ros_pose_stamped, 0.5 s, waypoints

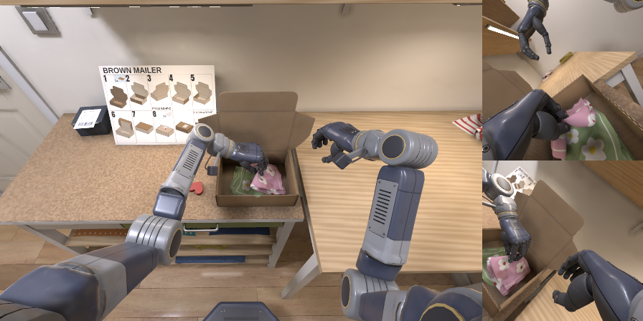R 520 -226 1007, 23 9 -97, 91 34 25, 30, tips 14 24 124, 21 69 125, 4 69 126, -13 70 121, -28 72 109. L 555 -64 863, 0 -37 -93, -1 93 -37, 0, tips 14 -38 126, 22 -52 126, 3 -52 127, -12 -45 121, -27 -49 109. Base. Head 0 51. Camera 110 -1 1479, 63 0 -78, 0 -100 0
right_pose: {position: {x: 0.5200, y: -0.2264, z: 1.0071}, orientation: {x: 0.564, y: 0.817, z: 0.104, w: 0.067}}
right_gripper: {position: 0.0302}
right_thumb: {thumb_x: 0.0145, thumb_y: 0.0242, thumb_z: 0.1243}
right_index: {index_x: 0.0211, index_y: 0.0693, index_z: 0.1253}
right_middle: {middle_x: 0.0041, middle_y: 0.0695, middle_z: 0.1255}
right_ring: {ring_x: -0.0129, ring_y: 0.0699, ring_z: 0.1214}
right_little: {little_x: -0.0275, little_y: 0.0721, little_z: 0.1094}
left_pose: {position: {x: 0.5554, y: -0.0640, z: 0.8629}, orientation: {x: -0.006, y: 0.982, z: -0.190, w: 0.001}}
left_gripper: {position: 0.0000}
left_thumb: {thumb_x: 0.0144, thumb_y: -0.0375, thumb_z: 0.1256}
left_index: {index_x: 0.0216, index_y: -0.0519, index_z: 0.1261}
left_middle: {middle_x: 0.0030, middle_y: -0.0524, middle_z: 0.1269}
left_ring: {ring_x: -0.0120, ring_y: -0.0451, ring_z: 0.1210}
left_little: {little_x: -0.0271, little_y: -0.0491, little_z: 0.1092}
base: {forward: 0.0000, left: 0.0000, turn_left: 0.000}
head: {pan: -0.001, tilt: 0.891}

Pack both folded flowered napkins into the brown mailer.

right_pose: {position: {x: 0.5198, y: -0.2260, z: 1.0073}, orientation: {x: 0.564, y: 0.817, z: 0.103, w: 0.068}}
right_gripper: {position: 0.0301}
right_thumb: {thumb_x: 0.0146, thumb_y: 0.0240, thumb_z: 0.1243}
right_index: {index_x: 0.0211, index_y: 0.0689, index_z: 0.1253}
right_middle: {middle_x: 0.0042, middle_y: 0.0687, middle_z: 0.1255}
right_ring: {ring_x: -0.0128, ring_y: 0.0700, ring_z: 0.1213}
right_little: {little_x: -0.0275, little_y: 0.0723, little_z: 0.1094}
left_pose: {position: {x: 0.5554, y: -0.0439, z: 0.8379}, orientation: {x: -0.006, y: 0.971, z: -0.239, w: 0.000}}
left_thumb: {thumb_x: 0.0153, thumb_y: -0.0342, thumb_z: 0.1247}
left_index: {index_x: 0.0216, index_y: -0.0616, index_z: 0.1270}
left_middle: {middle_x: 0.0040, middle_y: -0.0593, middle_z: 0.1258}
left_ring: {ring_x: -0.0130, ring_y: -0.0624, ring_z: 0.1229}
left_little: {little_x: -0.0273, little_y: -0.0623, little_z: 0.1092}
base: {forward: 0.0000, left: 0.0002, turn_left: 0.000}
head: {pan: -0.001, tilt: 0.888}
